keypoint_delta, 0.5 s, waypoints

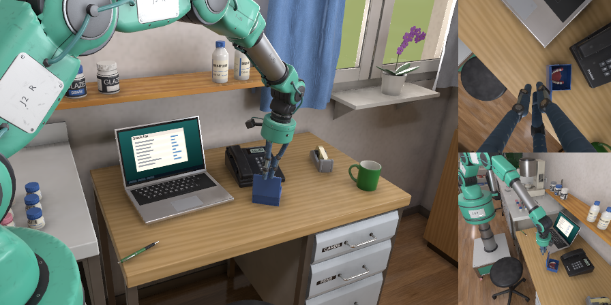R 143 647 1167, -13 99 4, -46 -9 89, 14. Camera 799, 1 44 90, 100 -3 0

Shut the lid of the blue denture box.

R510527536502501509484497495
